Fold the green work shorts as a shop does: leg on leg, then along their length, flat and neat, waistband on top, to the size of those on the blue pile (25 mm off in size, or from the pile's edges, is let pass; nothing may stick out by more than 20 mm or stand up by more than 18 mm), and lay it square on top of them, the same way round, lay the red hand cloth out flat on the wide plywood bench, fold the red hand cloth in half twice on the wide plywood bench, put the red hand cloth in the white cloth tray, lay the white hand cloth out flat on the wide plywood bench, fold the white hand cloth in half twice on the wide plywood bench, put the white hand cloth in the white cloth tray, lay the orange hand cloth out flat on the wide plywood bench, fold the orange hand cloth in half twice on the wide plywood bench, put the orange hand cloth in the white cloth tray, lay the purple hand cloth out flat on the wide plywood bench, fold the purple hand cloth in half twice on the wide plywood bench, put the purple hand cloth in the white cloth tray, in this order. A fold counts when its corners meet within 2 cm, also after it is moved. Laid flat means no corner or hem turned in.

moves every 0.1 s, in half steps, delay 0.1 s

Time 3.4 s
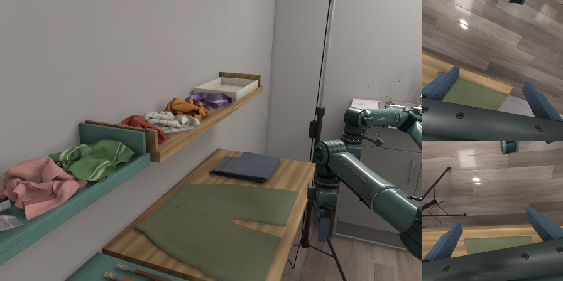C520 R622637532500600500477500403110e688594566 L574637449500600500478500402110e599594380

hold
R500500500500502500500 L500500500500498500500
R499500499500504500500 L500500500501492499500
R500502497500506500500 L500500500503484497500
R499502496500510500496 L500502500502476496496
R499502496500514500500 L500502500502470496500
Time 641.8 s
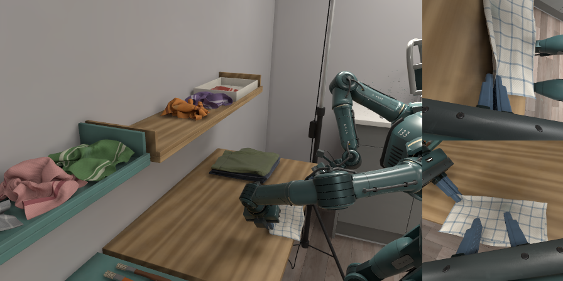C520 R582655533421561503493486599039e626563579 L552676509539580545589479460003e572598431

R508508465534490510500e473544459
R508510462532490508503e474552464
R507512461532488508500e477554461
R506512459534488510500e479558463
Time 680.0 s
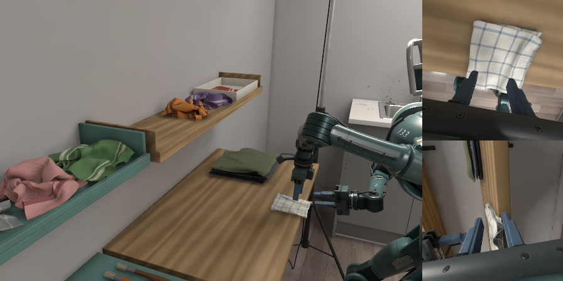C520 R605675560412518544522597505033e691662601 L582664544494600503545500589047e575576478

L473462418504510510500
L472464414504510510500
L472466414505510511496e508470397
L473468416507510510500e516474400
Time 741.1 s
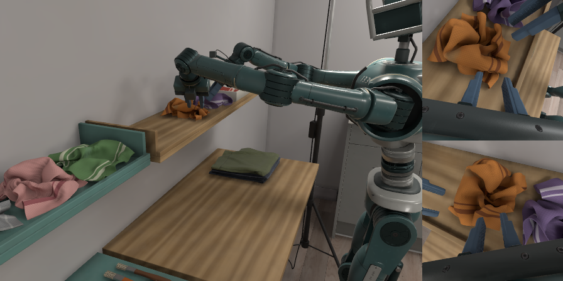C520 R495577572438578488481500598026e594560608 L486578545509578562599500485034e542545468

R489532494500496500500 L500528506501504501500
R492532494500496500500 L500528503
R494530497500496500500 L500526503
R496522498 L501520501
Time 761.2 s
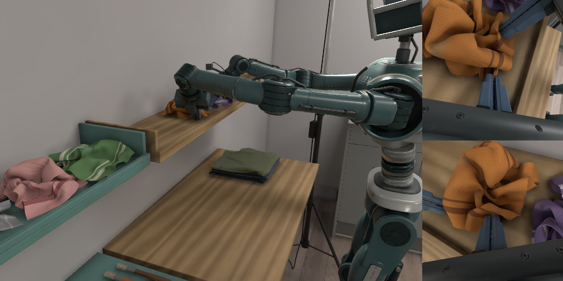C520 R493587570439578485476500597001e593565605 L487588546512577563598500482002e541551469

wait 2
R497504503500500500505
R497500503500502500500
R497496503499502499517
R499490501
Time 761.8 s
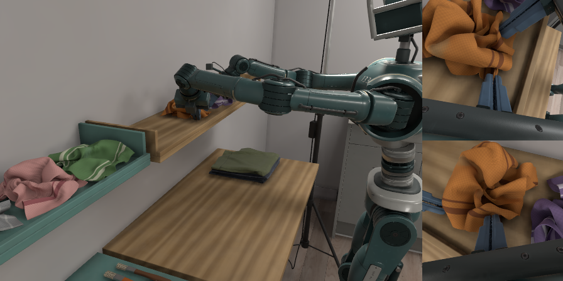C520 R493587571439578486477500597006e593565605 L487588546512577563598500482002e541551469

R499490501500500500517
R499492501
R499494501
hold
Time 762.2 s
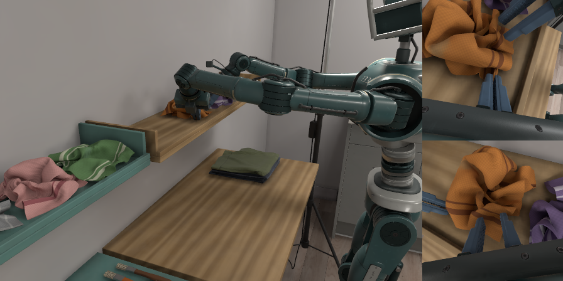C520 R493584571439578485477500597027e593564605 L487588546512577563598500482002e541551469

hold
hold
R497508500
R499514499
R499516499
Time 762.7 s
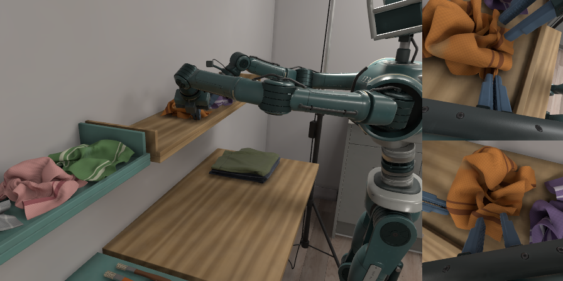C520 R493585571439578485477500597027e593564606 L487588546512577563598500482002e541551469

R499514499501502499500
hold
hold
hold
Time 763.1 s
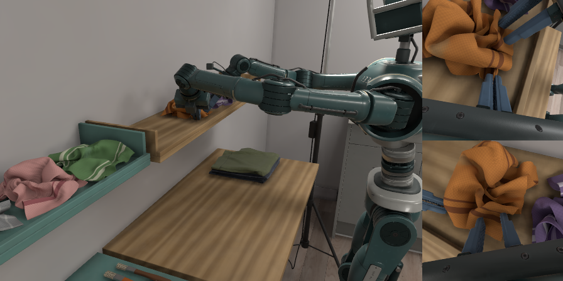C520 R493587570439578487478500598027e593565606 L487588546512577563598500482002e541551469

hold
R497504500
R497508500
R497510500
R499512501
hold
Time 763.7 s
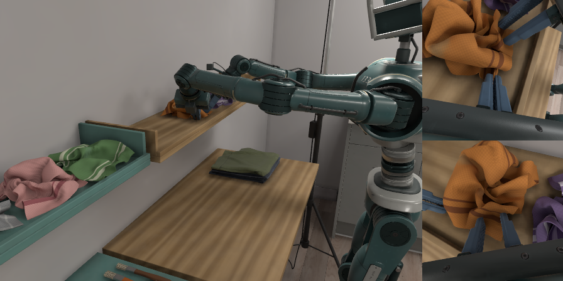C520 R493587570438578486478500598027e593565606 L487588546512577562598500482002e541551469

R497514500
R497514500500500497494
hold
hold
R497514503
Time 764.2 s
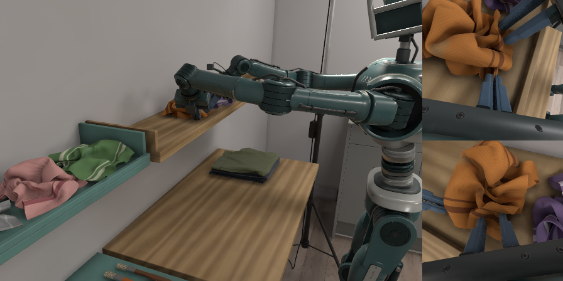C520 R493587570438577486478500598022e593566606 L487588546511577563598500482002e541551469

R497512503500500497493
hold
hold
R497514503
R497514503500500497493
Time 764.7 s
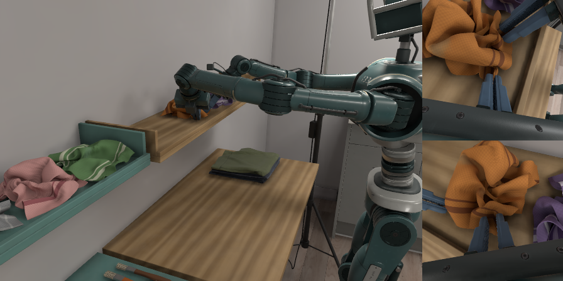C520 R493587570438577486478500598015e593566606 L487588546511577563598500482002e541551469

R497514503500500497493
hold
R496512501500500497495
hold
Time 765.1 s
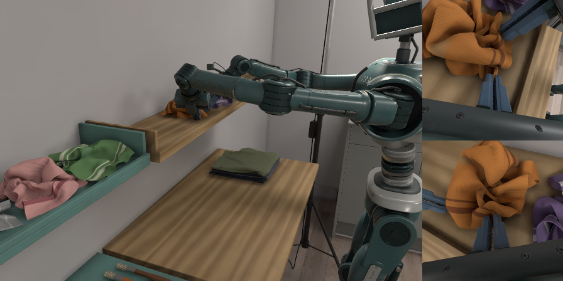C520 R493587570438577486478500597006e593566606 L487588546511577563598500482002e541551469

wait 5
R497514503
hold
hold
hold
L494500500
L494496497
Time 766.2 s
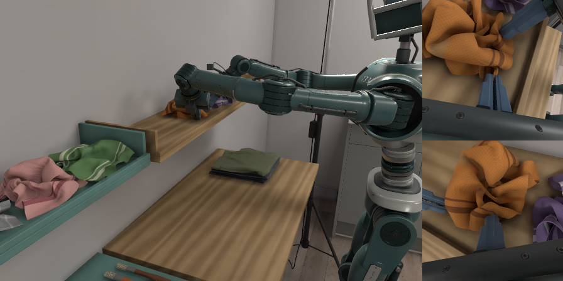C520 R493587570438577486478500597000e593566606 L487588546511577563598500482002e541551469

L495488491497498500500
L493480484
L491480476500496500500
L488486467500494500500
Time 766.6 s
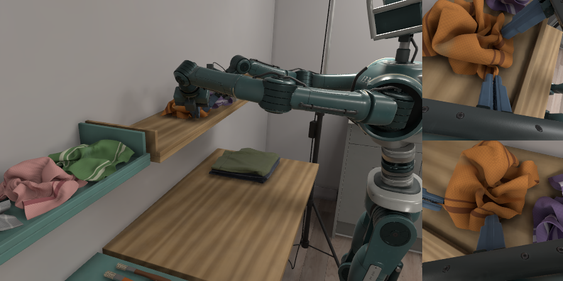C520 R493587570438577486478500597000e593566606 L486585544510578561599500483002e541549468

L486492461500492500500
L484494463499494499500
L481496463499494499500
L481500463500494500500
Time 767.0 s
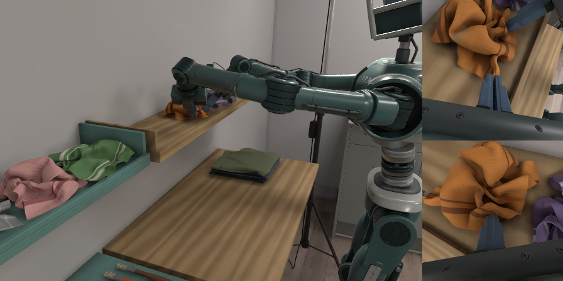C520 R493587570438577486478500597000e593566606 L484583536507578562599500488002e542548462

L481502463500492500500
L481504465500494500500
L481506465500494500500
L484506468500494500500
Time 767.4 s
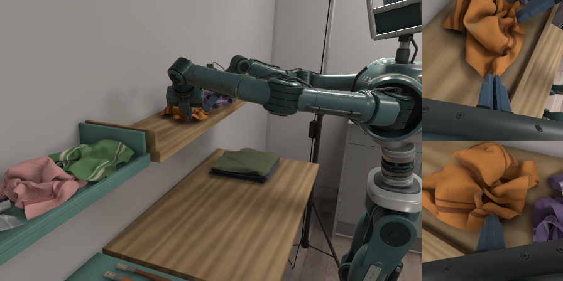C520 R493587570438577486478500597000e593566606 L480582528504578562600500493002e543549458

L487504477
L489504485500498500500
hold
L496504498
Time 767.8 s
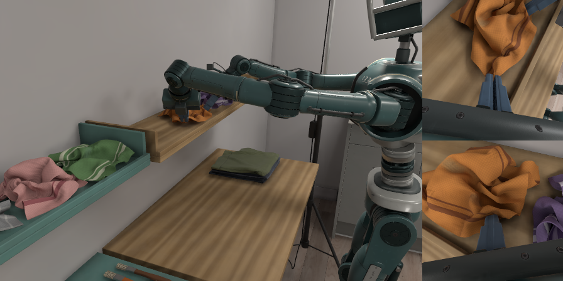C520 R493587570438577486478500597000e593566606 L478583523502578562600500496002e543549456

hold
hold
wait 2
L497502503
L497504503
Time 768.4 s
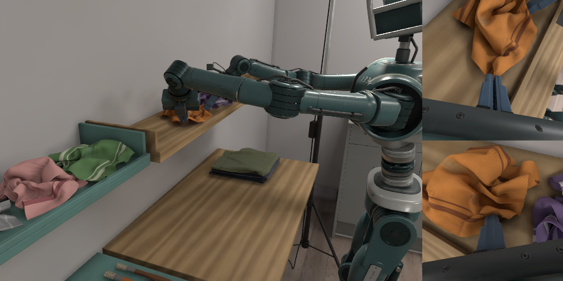C520 R493587570438577486478500597000e593566606 L478583522502578562600501496002e543549456

hold
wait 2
R499504501
hold
R499500501
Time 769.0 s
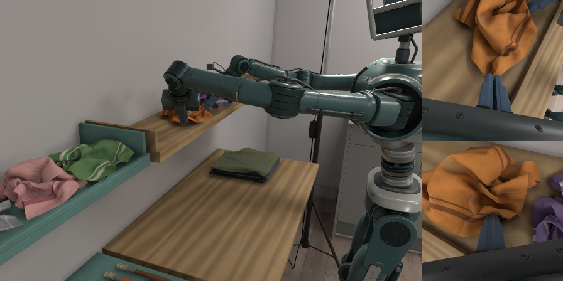C520 R493587570439578486478500597000e593566606 L477584523502578562600501496002e543549456

R500494500501500499514
R500488500
R501484501500500500525
R501484501
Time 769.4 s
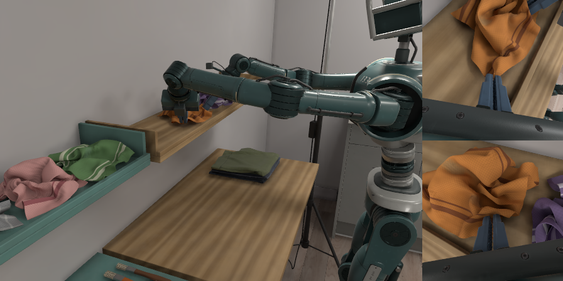C520 R493586570439578486478500597009e593564605 L477584523502578562600500496002e543549456

R501484501500500500513
R501488501
R501492501
hold
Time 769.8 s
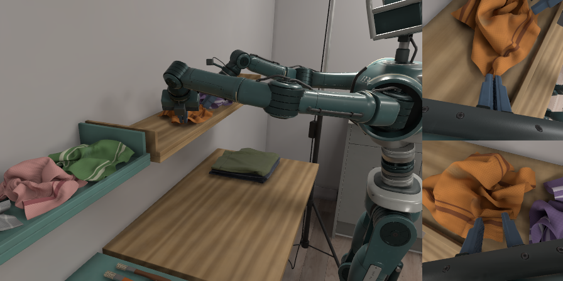C520 R493582570439578486478500597031e593563605 L477584523502578562600500496002e543549456

hold
R500500500
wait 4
R501500499
R504498499
R503500500
